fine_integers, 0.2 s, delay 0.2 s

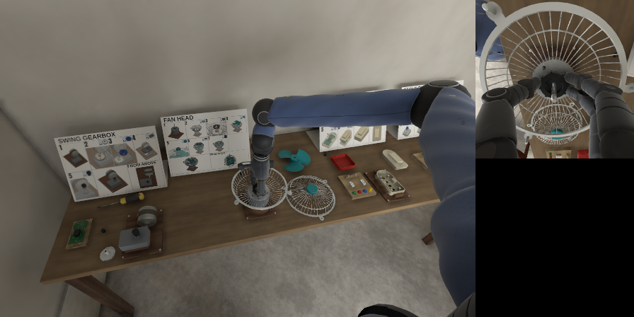R 692 -242 132, 2 0 -100, 99 -14 2, 45, tips 0 -37 177, 15 28 176, -15 33 178. Base. Camera 136 -26 888, 69 -16 -71, -23 -97 0
69151,-24158,13171,23566,20558,187,4528,0,-3728,17692,1517,2762,17619,-1517,3336,17808,0,0,0

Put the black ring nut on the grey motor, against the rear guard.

69179,-24169,12937,23746,20395,163,6645,0,-4711,17691,1517,4223,17776,-1517,4383,17811,0,3,1
